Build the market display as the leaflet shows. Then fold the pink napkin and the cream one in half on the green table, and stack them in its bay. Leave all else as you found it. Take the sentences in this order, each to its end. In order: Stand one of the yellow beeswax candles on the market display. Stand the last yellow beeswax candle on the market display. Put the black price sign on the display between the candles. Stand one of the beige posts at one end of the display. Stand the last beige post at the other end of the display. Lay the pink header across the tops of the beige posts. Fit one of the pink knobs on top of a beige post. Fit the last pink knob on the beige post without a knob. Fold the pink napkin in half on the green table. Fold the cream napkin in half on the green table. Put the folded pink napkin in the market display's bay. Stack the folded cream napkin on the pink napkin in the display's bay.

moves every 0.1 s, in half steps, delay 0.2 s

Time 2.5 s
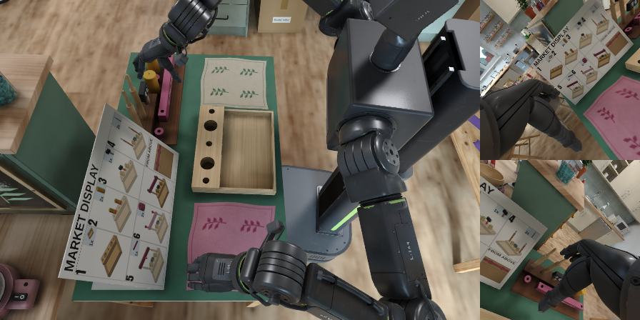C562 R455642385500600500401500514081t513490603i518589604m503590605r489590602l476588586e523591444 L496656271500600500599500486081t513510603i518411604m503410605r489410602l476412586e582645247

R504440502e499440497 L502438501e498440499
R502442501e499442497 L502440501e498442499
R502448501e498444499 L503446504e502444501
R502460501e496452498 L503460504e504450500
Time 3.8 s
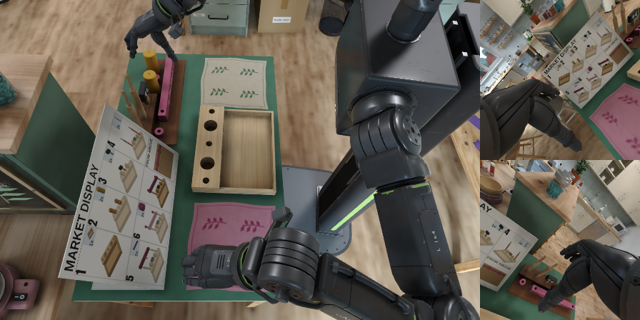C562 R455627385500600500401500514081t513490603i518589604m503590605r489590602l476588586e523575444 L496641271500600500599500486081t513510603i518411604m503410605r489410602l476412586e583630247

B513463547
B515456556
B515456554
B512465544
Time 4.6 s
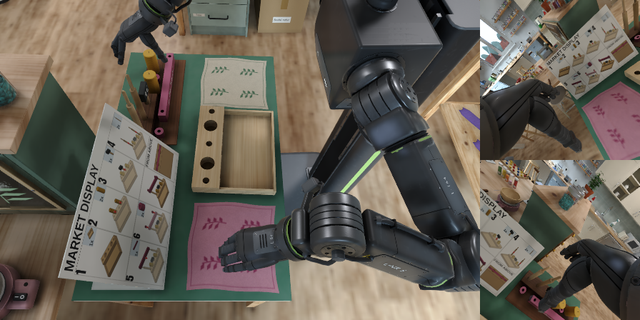C562 R449627381500600500400500494081t513490603i518589604m503590605r489590602l476588586e504575451 L512640278500600500600500506081t513510603i518411604m503410605r489410602l476412586e602630270

hold
hold
hold
hold
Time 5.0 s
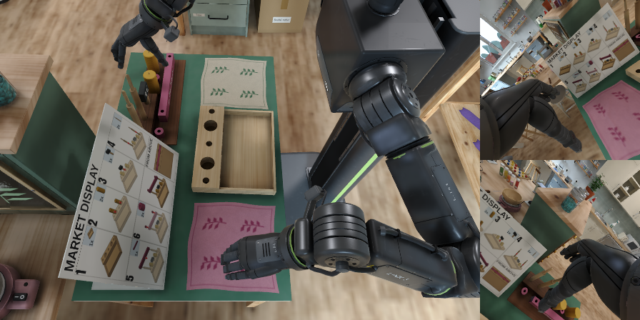C562 R450627379500600500400500494081t513490603i518589604m503590605r489590602l476588586e505575451 L513641276500600500600500506081t513510603i518411604m503410605r489410602l476412586e602630270

hold
hold
hold
hold
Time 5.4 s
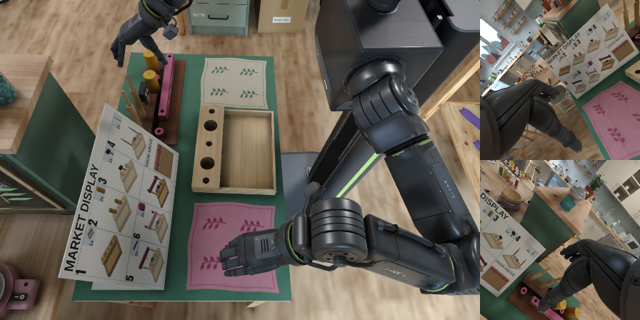C562 R450627380500600500400500494081t513490603i518589604m503590605r489590602l476588586e504575451 L512641276500600500600500506081t513510603i518411604m503410605r489410602l476412586e602630270

hold
R504502500496502498500
R513510493490506490500
R524520486479514480500e496506500
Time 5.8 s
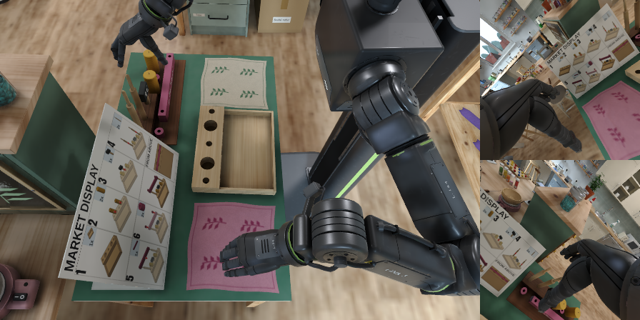C562 R450627380500600500400500494081t513490603i518589604m503590605r489590602l476588586e504575451 L512641276500600500600500506081t513510603i518411604m503410605r489410602l476412586e602630270

R534528475462522465500e494510506
R547530460442534452500e494514515
R558524445421546436500e490524526
R564510433405560420500e488530534
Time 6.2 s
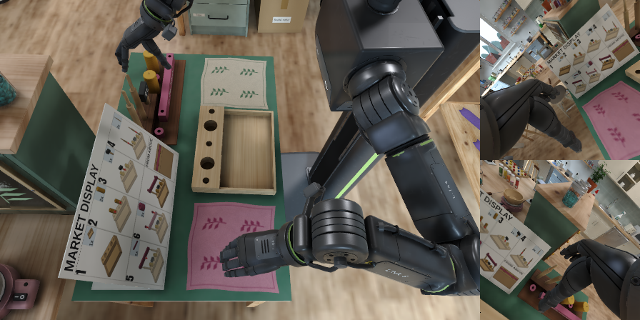C562 R453630377511599488401511501081t513490603i518589604m503590605r489590602l476588586e504577452 L512641276500600500600500506081t513510603i518411604m503410605r489410602l476412586e602630270

R561488426392574402500e488536543
R549462427384590384500e487542550
R525436438380606366500e488548555
R492418457379620347500e490554560
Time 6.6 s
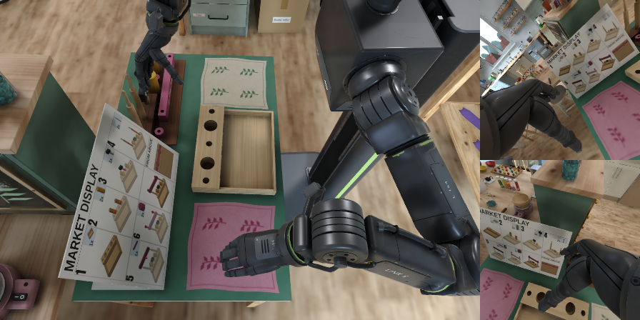C562 R463631364535570437417554514081t513490603i518589604m503590605r489590602l476588586e502581458 L512641276500600500600500506081t513510603i518411604m503410605r489410602l476412586e602630270

R450412487379630329500e491558561
R412420523381636314500e496560566
R380446562385638302500e500560566
R361486600388638293500
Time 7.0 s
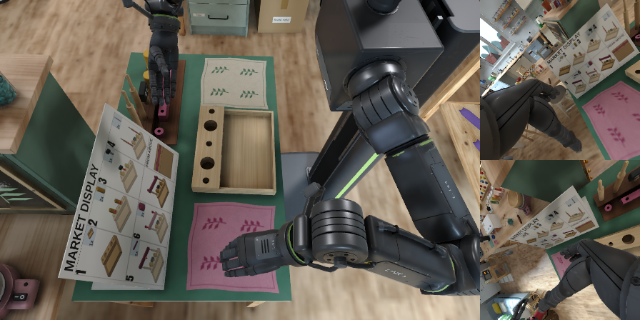C562 R461617356505493400487599493081t513490603i518589604m503590605r489590602l476588586e501589467 L512641276500600500600500506081t513510603i518411604m503410605r489410602l476412586e602630270

R360534631391636287500
R373582652392634288500
R404622662399632294500
R441648666405630302500e519556561
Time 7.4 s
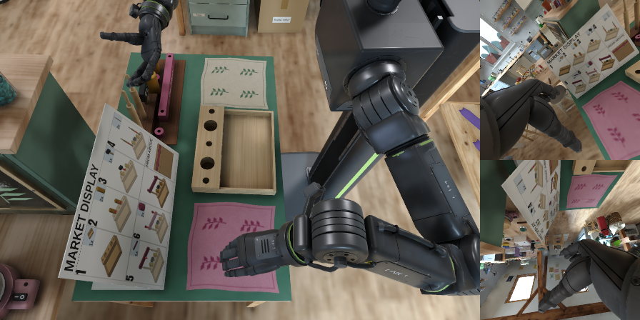C562 R438614371421486441547548426081t513490603i518589604m503590605r489590602l476588586e502598477 L512641276500600500600500506081t513510603i518411604m503410605r489410602l476412586e602630270

R478658677413630318500e527558567
R516658684425630333500e537558575
R549646682440624351500e545554577
R575628667453614369500e549542573
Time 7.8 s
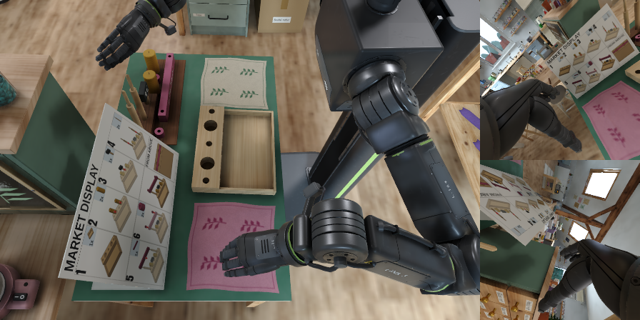C562 R427638397421560490492473404081t513490603i518589604m503590605r489590602l476588586e506606487 L512641276500600500600500506081t513510603i518411604m503410605r489410602l476412586e602630270

R587602641468596391500e546536562
R583576614481576414500e543526551
R571552587489556437500e535518540
R553532561494538456500e526510528
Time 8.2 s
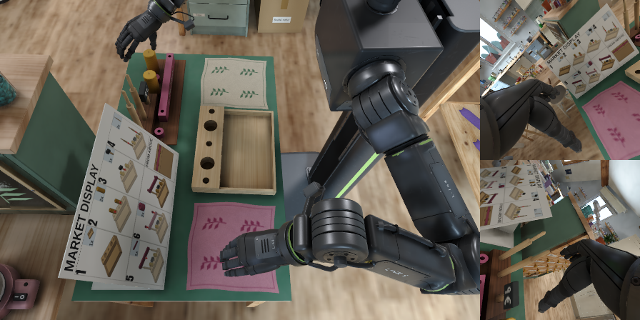C562 R439659422475597501425481437081t513490603i518589604m503590605r489590602l476588586e513612497 L512641277500600500600500506081t513510603i518411604m503410605r489410602l476412586e602630270

R533516536498524474500e513508514
R517506519
hold
hold
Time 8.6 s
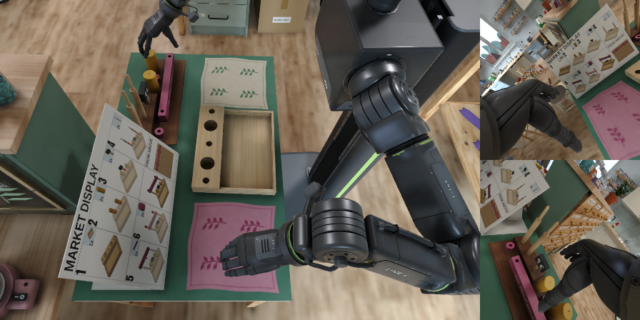C562 R447664432499600500411499454081t513490603i518589604m503590605r489590602l476588586e516614501 L512640277500600500600500506081t513510603i518411604m503410605r489410602l476412586e602630270

hold
hold
hold
hold
R504498502
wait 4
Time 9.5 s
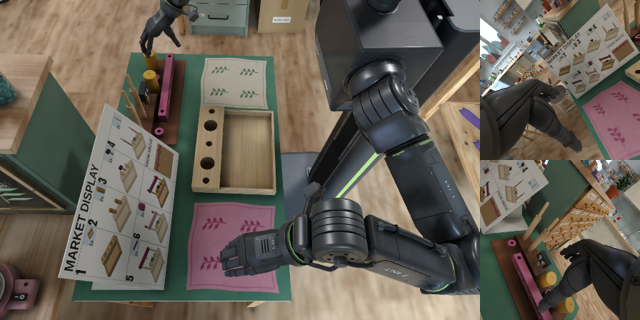C562 R448664432500600500410500456081t513490603i518589604m503590605r489590602l476588586e516614501 L512641276500600500600500506081t513510603i518411604m503410605r489410602l476412586e602630270

Rr500498500
Ri501500500m501500500r500479500l501492504
Ri502500500r501453487l503466504
Rm502500500r502450465l506447486
Rr502467457l505456465
Rr501488469l503478463
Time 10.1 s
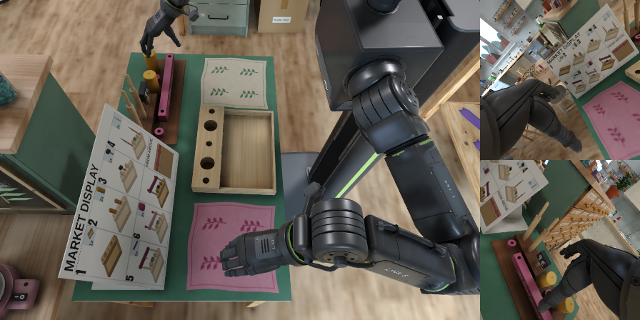C562 R448664432500600500410500456081t513490603i519589604m504590605r490545589l479554590e516614501 L512641276500600500600500506081t513510603i518411604m503410605r489410602l476412586e602630270

Rr501498488l500497476
Rl500500493
R501502503t500503501i500494501m500497500r500500496l500501496
R493514505t500505501i500492501m500495500
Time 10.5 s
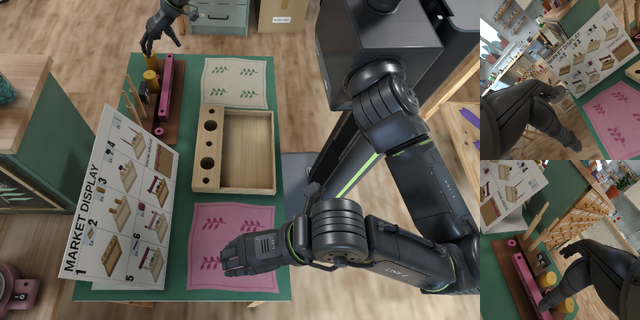C562 R448664432500600500410500456081t513489603i520589604m505590605r492533559l482532552e516614501 L512641276500600500600500506081t513510603i518411604m503410605r489410602l476412586e602630270

R480530507m500495500
R464552512t500505500i500496500m500495500
R448570515t500505500m500495500
R440584517t500507501i500497500m500497500
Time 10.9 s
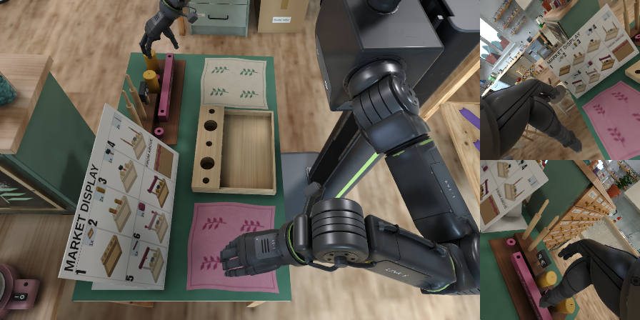C562 R446668433500600500410500456075t513495604i520581605m505584605r492533556l482533550e515616500 L512640276500600500600500506081t513510603i518411604m503410605r489410602l476412586e602630270

R437590520499500502500t501525501i500488501m500488500r500501498l500500499
R437592520t500507500i500497500m500497500r500501500l501500500
R440586517t500495499i500503500m500501500e474536461
R451570514499500502500t499487499r500500501l500500501
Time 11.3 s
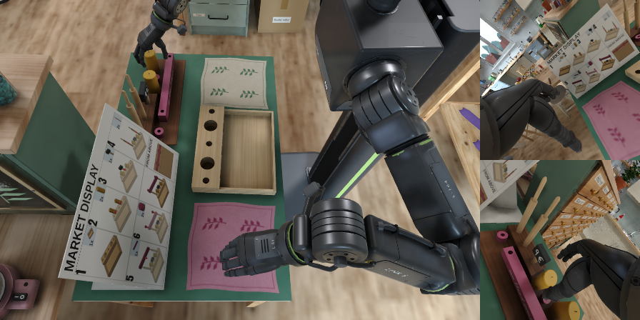C562 R436681435501600500410501455049t513512606i520572606m505575605r492534555l482533549e511622495 L512641276500600500600500506081t513510603i518411604m503410605r489410602l476412586e602630270

R464552512
hold
hold
R498504504
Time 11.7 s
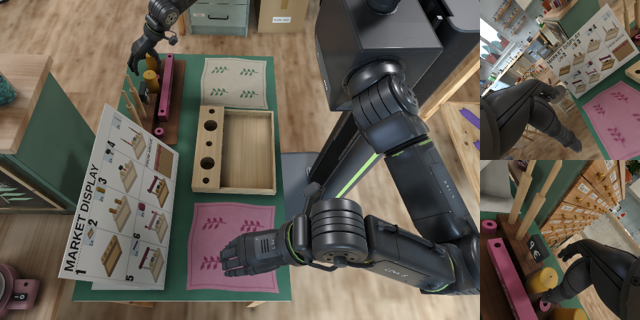C562 R429691437501600500411500455067t513499605i520579606m505580605r492534556l482533550e508626490 L512641276500600500600500506081t513510603i518411604m503410605r489410602l476412586e602630270

hold
hold
hold
R503510499t500503500i500498500m500497500
R504524497t500504500i500496500m500495500
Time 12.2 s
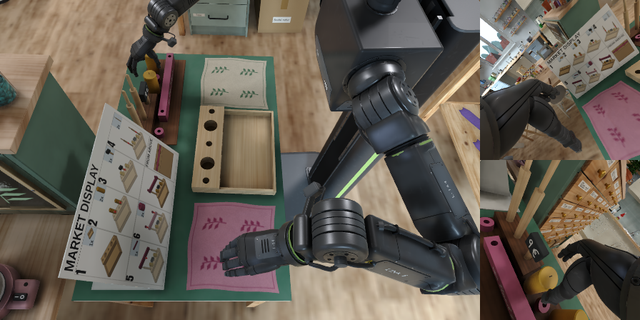C562 R429691437500600500410500455068t512499605i520579606m505580605r492534556l482533550e508626490 L512641276500600500600500506081t513510603i518411604m503410605r489410602l476412586e602630270

R505538496t500504500m500495500
R504546497t500504500i500496500m500495500
R505546498t500504500i500496500m500495500
R504538502t500504500m500495500
